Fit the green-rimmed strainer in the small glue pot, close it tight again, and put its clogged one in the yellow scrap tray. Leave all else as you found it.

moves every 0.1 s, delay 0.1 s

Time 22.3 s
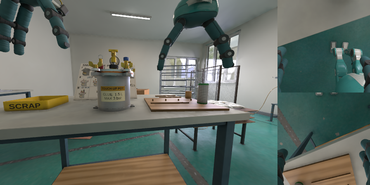C506 R531489308499600500402499521126t500425646i512574647m488574647e598444277 L443482302500600500598500480126t500575645i512426647m488426647e376442274 E512506

hold
R500497500e499502502 L500497500
R500490500501500500500e499504504 L500491499e500496502
R500482499e498500504 L500483499501500500500e500491502
R499475499e496495503 L500476499e500487502
R499474499501500500500e495491501 L500474499501500499500e501484502
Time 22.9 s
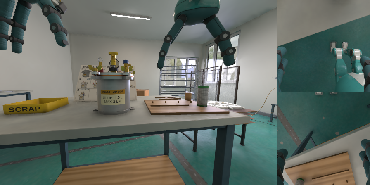C506 R531488307499600501402499521126t500425646i512574647m488574647e597449278 L442481301500600501598500480126t500575645i512426647m488426647e376444274 E512506

R500475499e496487499 L500475499e501482501
R500477500e496484497 L500477500e501479499
R500479500e496484495 L500479500501500500500e501479498
R500478499501500500500e495482494 L500479499e500479497
R500478499e495481492 L500479499e501479496
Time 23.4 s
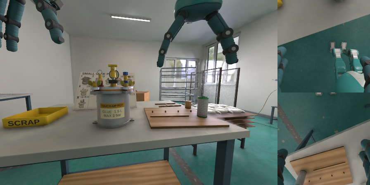C506 R530488305500600502402499521126t500425646i512574647m488574647e595455275 L442481299501600502598500480126t500575645i512426647m488426647e376448272 E512506

R500482500e494484492 L500481500e502482498
R500484501499500500500e493487491 L500482501e502485499
R500487501e491489489 L501486501499500500500e503487499
R500495502498500500500e492495490 L501494502498500500500e504494501
R500504502e495505497 L501502503498500500500e503504505
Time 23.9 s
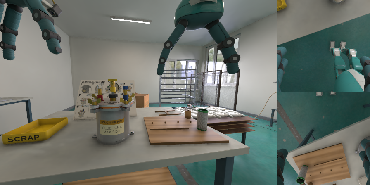C506 R530494304500600502402499521126t500425646i512574647m488574647e591463269 L442487297501600502598499480126t500575645i512426647m488426647e377455270 E512506

hold
R501502501
R500494500501500500500 L500496499501500500500
hold
B501499502
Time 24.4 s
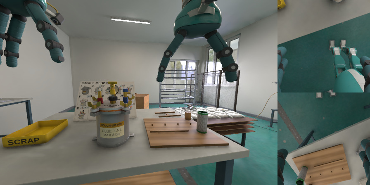C506 R530497304500600500402499521126t500425646i512574647m488574647e590466268 L442490298501600500598499480126t500575645i512426647m488426647e377457271 E512506

B507496510
L500499501 B518490523
B530484538
B540479551
B548475561
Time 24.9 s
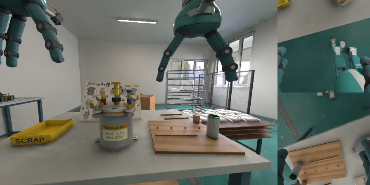C506 R530497304500600501402500521126t500425646i512574647m488574647e590466265 L442490298501600500598499480126t500575645i512426647m488426647e377457272 E512506

B554473568
B557472572
B557472572
B555473570
B551475564
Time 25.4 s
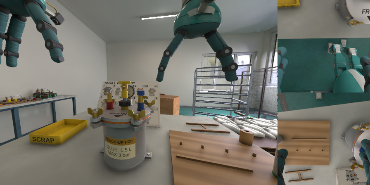C506 R530497304500600500402499521126t500425646i512574647m488574647e589465263 L442490298501600500598499480126t500575645i512426647m488426647e377457271 E512506

B543478555
B534482544
B523488531
B512494516
hold
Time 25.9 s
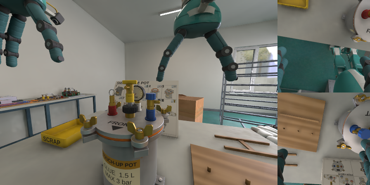C506 R530497304499600500402499521126t500425646i512574647m488574647e589465266 L442490298500600500598499480126t500575645i512426647m488426647e377457270 E512506

hold
hold
hold
hold
hold
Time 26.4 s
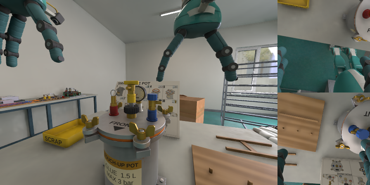C506 R530497304500600501402499521126t500425646i512574647m488574647e590465268 L442490298501600500598499480126t500575645i512426647m488426647e377457271 E512506

hold
hold
R500500500 L500500500 E501510
E502533
E503559
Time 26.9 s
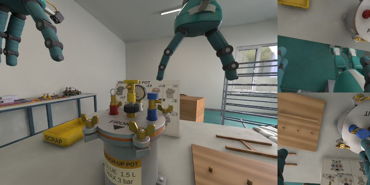C507 R530496304500600501402499521126t500425646i512574647m488574647e590465268 L442489298501600500598499480126t500575645i512426647m488426647e377457271 E512507

E504571
E503560
hold
hold
hold
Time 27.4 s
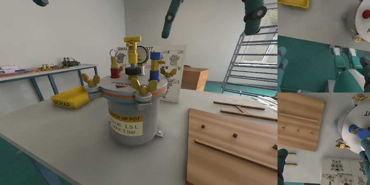C523 R531490303500600501403499522126t500425646i512574647m488574647e590458266 L443482298501600500598499479126t500575645i512426647m488426647e378450272 E513523

R500500500
hold
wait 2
R493499496500493500500t500508500i500492500m500492500e498493500 L506502504500497500500t500492500i500509500m500509500
R486497491500486500500t500512500i500488500m500488500e495486500 L511504509500493500500t500488500i500512500m500512500
R483492489500483500500t500511500i500489500m500489500e493482500 L514505511500492500500t500489500i500511500m500511500
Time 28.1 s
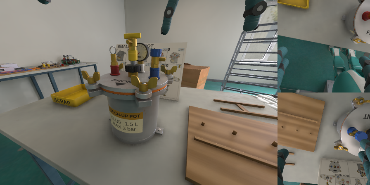C524 R529489302500600501401500516124t500429646i512570647m488570647e590457266 L445483299501600500598499482123t500571646i512431647m488431647e379450273 E513524

R483488489500483500500t500509499i500490499m500490499e492479499 L515504511500492500500t500491499i500511499m500511499e512499512
R484486490500484500500t500507500i500489500m500489500e491478499 L515504511500491500500t500493500i500511500m500511500e513495510
R485484490500484500500t500506500i500489500m500489500e490477498 L515503511500491500500t500494500i500511500m500511500e513495510
R486484491499485500500t500506500i500488500m500488500e490478497 L515503511500491500500t500494500i500512500m500512500
R485484491500485500500t500507500i500489500m500489500e490478496 L515502511500491500500t500493500i500512500m500512500
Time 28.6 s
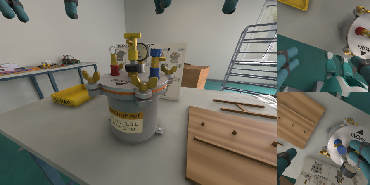C524 R521482296500600501401500485093t500442646i512552647m488552647e586446265 L452485306500600499600500498093t500558646i512448647m488448647e386449280 E513524

R485484491500485500500t500507500i500489500m500489500e489478496 L515502512500491500500t500493500i500512500m500512500
R485484491500485500500t500508500i500488500m500488500e489479496 L515503512501492500500t500492500i500512500m500512500
R485484491499485500500t500508500i500488500m500488500e488485498 L515503511501492500500t500491500i500512500m500512500e513497509
R485485490499485500500t500509500i500489500m500489500e488489500 L515501511500491500500t500491500i500510500m500510500e513492506
R483488489500483500500t500509500i500495500m500495500e488486498 L515501511500491500500t500491500i500505500m500505500e514494506
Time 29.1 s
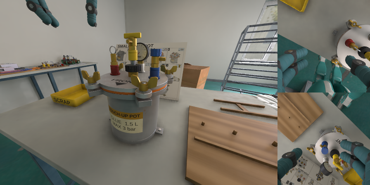C524 R513474291500600500409500458066t500453646i512536647m488536647e580435263 L460486312500600500599500514064t500547646i512465647m488465647e393449286 E513524

R482492489500482500500t500509500i500496500m500496500e487487498 L515503511500491500500t500491500i500504500m500504500
R483499489500483500500t500511500e489495501 L515503511501492500500t500489500i500502500m500502500
R484509491500484500500t500504499i500494499m500494499e491504505 L515504512500492500500t500495499i500506499m500506499
R487515492500487501500t500519495i500484496m500484496e494507505 L515503512500491500500t500481495i500516496m500516496
R491520494499491501500t500504499i500497499m500497499 L515505511500491500500t500496499i500502499m500502499
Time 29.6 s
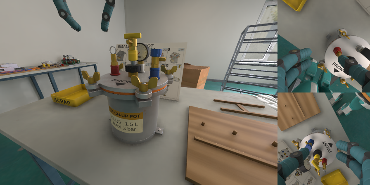C524 R504473285500600500426500432047t500465645i512529646m488529646e573431264 L468488318500600499595500530045t500534645i512472646m488472646e401447290 E513524

R494522496500494500500t500517496i500491498m500491498 L514505510501492500500t500499501i500496501m500496501
R496523497500495500500t500495502i500508502m500508502 L514506511500492500500
R497523498500496500500 L513507511500492499500
R498524499 L513509510500492499500
R498524499500499500500 L512511509501493500500
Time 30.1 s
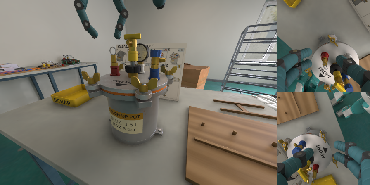C524 R501486284500600500434500425039t500471645i512527646m488527646e572438267 L475491324500600499590500545043t500531646i512471647m488471647e409449294 E513524

R498523499500499500500i500502500m500502500 L511513508501494500500
R499523499500499500500 L508515505500496500500
R500524499e503509503 L504517504500497500500
R500523499 L502518502
R500520500 L501517500
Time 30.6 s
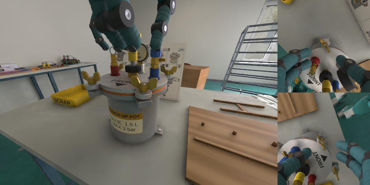C524 R500498283500600500435500424044t500469645i512530647m488530647e573444269 L480499328500600500585500552043t500531646i512470647m488470647e414452296 E513524

R500512500 L500510500
L500504500
hold
hold
R497500491 L494502493
R494501482 L488506486
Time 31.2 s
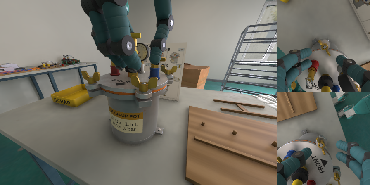C524 R500503283500600500435500424044t500469645i512530647m488530647e573446270 L480503328500600500585500552043t500531646i512470647m488470647e413454297 E513524

R492505480 L487510485
R494510483 L489514488
R497514488 L493516492
R499515493 L496516495
R503512498 L502512499
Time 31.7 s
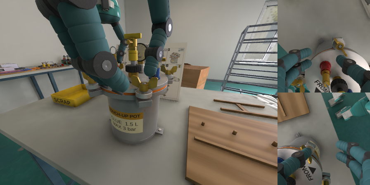C524 R497506275500600500435500424044t500469645i512530647m488530647e572447271 L475508321500600500585500552043t500531646i512470647m488470647e406456294 E513524

R507508502 L507508503
R510504509 L511504510
R510502517e509501498 L510501517
R503501523e501500500 L502500522t500503500
R493500524t500496501 L492500524
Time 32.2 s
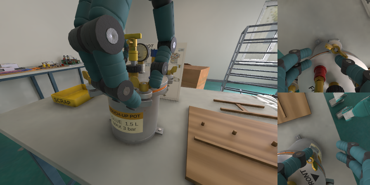C524 R501510277500600500435500424041t500472645i512530647m488530647e575450271 L478512324500600500585500552041t500529645i512470647m488470647e409459297 E513524

R481499516 L481500516t500503500
R475499506t500496501 L474500505500499500500t500502500
R476499492 L476500491
R483500482t500501500 L483500480t500498500
R495500476500499501500 L496500475t500496500
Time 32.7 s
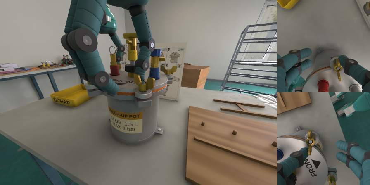C524 R492510283500600500434500424048t500465646i512530647m488530647e566450273 L469512329500600500585500552048t500535646i512470647m488470647e404459294 E513524

R506500475t500505499 L509500476t500494500e499495499
R518500482t500506499 L520500483
R525500491t500506499e523497494 L527499493t500497500
R526500505 L526499508
R520500517 L519500519t500502500
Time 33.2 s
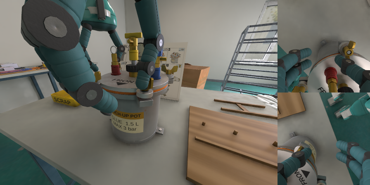C524 R496510274499600500436500424042t500471645i512530647m488530647e571449272 L474512321500600500585500553040t500528645i512470647m488470647e405457294 E513524

R509501524t500498500 L505501525t500504500
R496501525t500496501 L491500524t500505500
R484500518t500495501 L480500515
R476500508t500495501 L474500504t500503500
R476500495t500497500 L477500490
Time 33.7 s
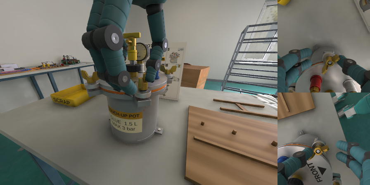C524 R498510283500600500435499424043t500470645i512530647m488530647e571450272 L474512330500600500585500552045t500532645i512470647m488470647e408458296 E513524

R480500484t500499500 L484500479t500498500
R492499477t500502500 L498500475
R504499475 L510500476t500494500
R516499480t500505499e515494495 L521499485
R524500488t500505499 L528499495t500497500
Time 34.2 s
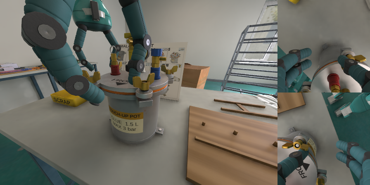C524 R491510276500600500435500424048t500465646i512530647m488530647e566450272 L469512322500600500585500553045t500532646i512470647m488470647e401457292 E513524

R526500502t500504499 L526499509
R522501514t500501500 L517500520
R511501523 L503500526t500504500
R498500525t500496501 L490500524t500505500
R486500520t500495501 L480500514t500505500
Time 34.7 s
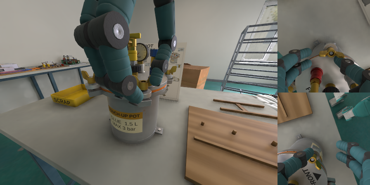C524 R501510279499600500435500424039t500474644i512530647m488530647e575450271 L477511327500600500585500552040t500527645i512470647m488470647e410458297 E513524

R477500511t500495501 L474500502
R475500498t500496501 L477500489
R478499486 L485500479t500498500
R489499478t500501500 L499500475t500496500
R501500474t500504499 L512500476t500495500
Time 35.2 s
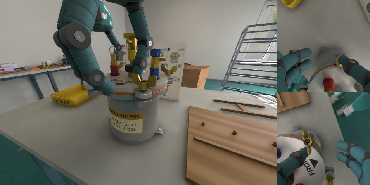C524 R492509282500600500435500424049t500464646i512530647m488530647e565450273 L467511326500600500585500553048t500536646i512470647m488470647e401458292 E513524

R513500479t500505499e513494496 L522500485t500495500e514497506
R523500486t500506499 L527500497t500497500
R526500499t500504500 L524500511
R524500511 L517500521t500502500
R513501521 L503500525t500504501
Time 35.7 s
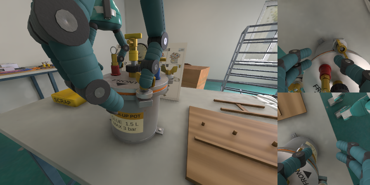C524 R498509274499600500435500424041t500472645i512530647m488530647e572449271 L476511323500600500585500553039t500526645i512470647m488470647e408458296 E513524

R501501525t500497500 L489500523t500505501
R488500521t500495501 L478500513t500505501
R479500513t500495501 L474500501t500503500
R476499501t500496501 L478500488
R477499489 L487500478t500498499
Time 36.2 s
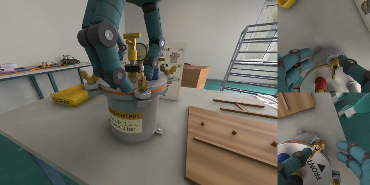C524 R496509284500600500435499424044t500469646i512530647m488530647e570450272 L470511330500600500585500552047t500534646i512470647m488470647e405458294 E513524

R486499480 L500500475t500496499
R497500475t500503499 L512500477t500494499
R511500477t500504499e511494496 L523500486t500495500
R521500483t500505499 L528499498t500497500
R526500496t500504499 L524500512
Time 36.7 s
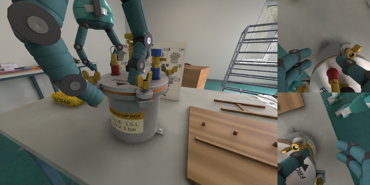C524 R492509275500600500435500424047t500466646i512530647m488530647e567449272 L472511321500600500585500553042t500529645i512470647m488470647e403457293 E513524

R525501509t500502499 L515501521t500503501
R515501519 L502501523
R504500524t500497501 L492500519t500503500
R492500520 L488500511
R486500513t500498501 L489500504t500501500
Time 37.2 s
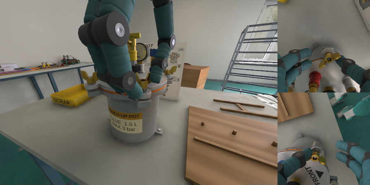C524 R500509280499600500435499424042t500471645i512530647m488530647e574450270 L476511329500600500585500552043t500530646i512470647m488470647e410458296 E513524

R486500506 L494500501
R489500501
R494500500
hold
hold
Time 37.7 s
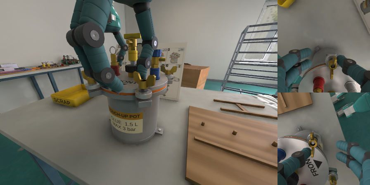C524 R495509284500600500435500424044t500469645i512530647m488530647e568451272 L473511331500600500585500552044t500531646i512470647m488470647e408459296 E513524

hold
R509502501t500505500i500495500m500495500 L509502499t500495500i500505500m500505500
R517504502 L517503497
R517504503t500505500i500495500m500495500 L518504497t500495500i500505500m500505500
R512503502t500505500i500495500m500495500 L512502498t500495500i500505500m500505500
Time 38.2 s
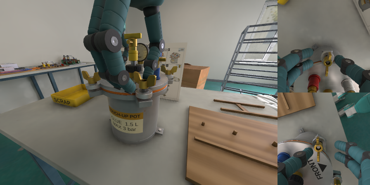C524 R499510284500600500435500424036t500473645i512526647m488526647e572451272 L477512330500600500585500552036t500527646i512474647m488474647e411459297 E513524

Rt500505500i500495500m500495500 L505501499t500495500i500505500m500505500
R501500500t500505500i500495500m500495500 L501500500t500495500i500505500m500505500
Rt500505500i500495500m500495500 Lt500495500i500505500m500505500
Rt500505500i500495500m500495500 Lt500495500i500505500m500505500
Rt500505500i500495500m500495500 Lt500495500i500505500m500505500
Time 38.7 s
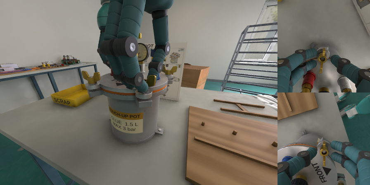C524 R501511285500600500435500424023t500480645i512520647m488520647e575452271 L480513330500600500585500552023t500520646i512481647m488481647e413459298 E513524

Rt500505500i500495500m500495500 Lt500495500i500505500m500505500
Rt500505500i500495500m500495500 Lt500495500i500505500m500505500
Rt500505500i500495500m500495500 Lt500495500i500505500m500505500
Rt500501500i500495500m500495500 Lt500495500i500505500m500505500
Rt500499500i500495500m500495500 Lt500499500i500506500m500506500
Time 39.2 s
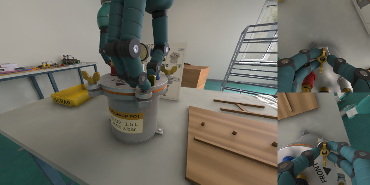C524 R501511285500600500435500424010t500486646i512513647m488513647e574452271 L480512330500600500585500552009t500514646i512487647m488487647e413459298 E513524

Ri500495500m500499500 Lt500497499i500503499m500502499
Ri500495500 Lt500492496i500506497m500505497
Ri500494500m500501500 Lt500487494i500509496m500508496
Rt500506498i500497499m500495499 Lt500486494i500509496m500509496
Rt500510496i500495497m500491497 Lt500489495m500507497
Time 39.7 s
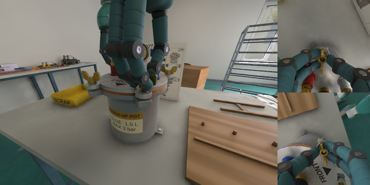C524 R501511285500600500435500424009t500484646i512507647m488512647e574452271 L480513330500600500585500552006t500512645i512489647m488489646e413459298 E513524

Rt500508497m500493497 Lt500492497i500507497m500506498
Rt500509497i500495497m500492497
R500499500t500508497 L500499500
R500498500 L500498500
Rt500508497
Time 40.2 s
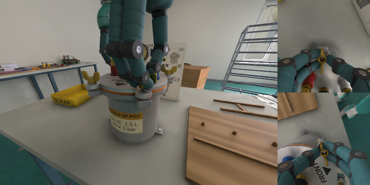C524 R501510285500600500435500424005t500487645i512507646m488511647e574452271 L480512330500600500585500552006t500512645i512489647m488489646e413459298 E513524

R500499500 L500499500
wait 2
R500496500 L500496500
R501491500 L499492501
R503487500 L496488503500502500500
R506486499500501500500e504489496 L491490505500504500500
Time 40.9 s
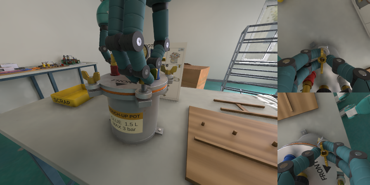C524 R501508285500600500435500424005t500487645i512507646m488511647e575451271 L480510330500600500585500552006t500512645i512489647m488489646e413458297 E513524

R513493498500502499500m500491496 L483500510500508500500e489497496
R521504498500503499500 L475513515500511500500
R530516497500505500500 L471527517500512500500
R536525495500506500500 L472540518500512500500
R539534494499506500500 L476549516500510500500
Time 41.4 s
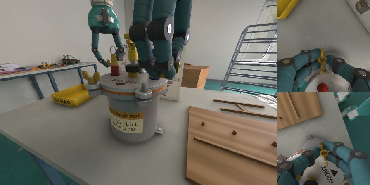C524 R510508284500600500432500427005t500487645i512507646m488511647e583450268 L469514336500600500592500539006t500512645i512489647m488489646e407459296 E513524

R539540495500505500500 L481555512500508500500
R536544495500505500500 L487558508500506500500
R532546495500505500500e526522485 L492557505501504500500t500491496
R526548496500504500500e520523488 L496548503
R519548497500502500500e513525492 L498537501t500490496i500509496m500507497
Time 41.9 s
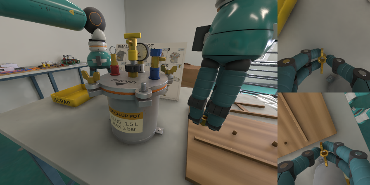C524 R530529281500600500424500435005t500487645i512506646m488511647e600462260 L460543341500600500597500525006t500512645i512489647m488489646e403473295 E513524

R511542498500501500500i500496499 L500525500500500499500t500492497i500508497m500506498
R505532500t500509496m500491496 L500514500
R501520500t500510496i500495498m500490496 L500505500
R500512500t500508496i500496498m500491496
R500505500t500508497 L500501500
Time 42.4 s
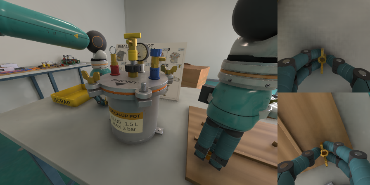C524 R536549281500600500423500436005t500487645i512507646m488511647e604472258 L459554341500600500597500525006t500512645i512489646m488489646e404479295 E513524

hold
R500500500 Lt500491496
Lt500489495i500508496m500507497
Rt500506498i500497499m500493498 Lt500491497i500507498m500506498
R500500500500501500500t500502499i500499499m500498499 L500501500500501500500t500497499i500502499m500502499
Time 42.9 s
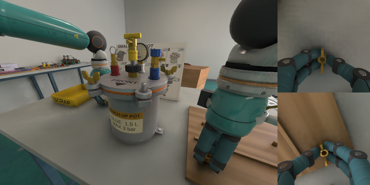C524 R536550281500600500423500436005t500486645i512507646m488510646e604473258 L459555342500600500597500525006t500512645i512489646m488489646e404479295 E513524

R500499500500502500500t500499500i500501500m500501500 L500500500t500501500i500499500m500499500
Rt500498500i500502500m500502500 L500500500500501500500t500502500i500498500m500498500
R500497501t500497500i500504500m500503500 L500498500t500504500i500497500m500496500
R500490501t500496500i500505500m500504500 L500490500t500505500i500495500m500495500
R500481500t500488500i500516500m500513499 L500479500t500512500i500487500m500486500
